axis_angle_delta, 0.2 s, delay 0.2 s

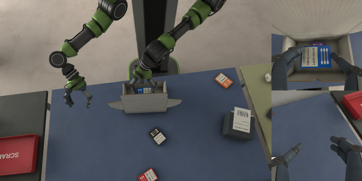R 442 -411 152, 63 -12 -77, -19 -98 0, 67, tips 0 -43 145, 12 42 147, -12 42 146. L 388 -91 121, 53 1 -85, -11 -99 -8, 70, tips 0 45 146, 12 -38 146, -12 -47 147. Base. Camera 740 -77 1016, -38 -6 -92, 4 100 -8

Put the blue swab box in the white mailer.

right gripper: 6.8; thumb: 0.0 0.0 0.0; index: 0.0 0.0 0.0; middle: 0.0 0.1 0.0
left position: 1.3 0.1 -3.7; rotation: 0.14 0.10 -0.98 0.5; gripper: 5.5; thumb: 0.0 -0.4 0.0; index: 0.0 -0.1 0.0; middle: 0.0 0.8 0.0
base: 0.0 0.0 0.0
